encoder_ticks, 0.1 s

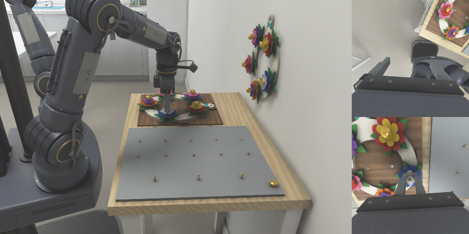R joints -31 28 -2 96 -18 67 56, 423 -53 54, 0 0 -100, -31 -95 0, 23. L joints -17 -11 -2 91 -20 104 10, 299 278 251, 0 0 -100, 0 -100 0, 110. Torso joints 401. Base. Camera 127 -875 473, 33 82 -47, 93 -37 1
1694,2363,2021,3145,1844,2811,2684,23,1858,1928,2025,3078,1816,3236,2166,110,401,0,0,2048

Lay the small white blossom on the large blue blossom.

1704,2345,2019,3131,1846,2839,2663,26,1858,1928,2025,3078,1816,3236,2166,110,401,0,0,2048
